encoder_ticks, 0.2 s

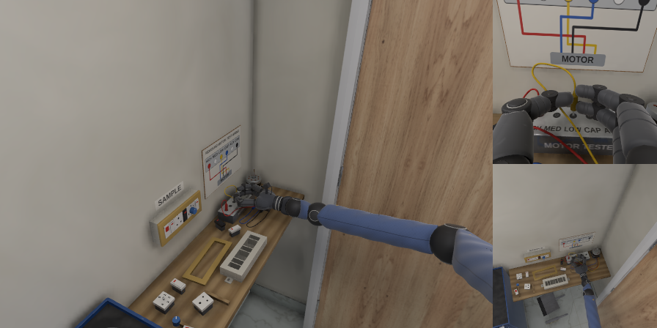R joints 58 39 -72 78 4 6 158, 1103 -120 946, 76 65 -3, 65 -76 -2, 3, tips 0 -14 160, 15 10 160, -15 13 161. Torso joints 670. Base. Camera 83 264 1663, 82 -34 -47, -38 -92 1
2710,2495,1224,2934,2099,2121,3842,3,0,-14,160,15,10,160,-15,13,161,670,0,0,2048

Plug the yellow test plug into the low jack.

2712,2489,1225,2926,2097,2123,3840,0,0,6,145,15,-5,151,-15,-5,150,670,0,0,2048
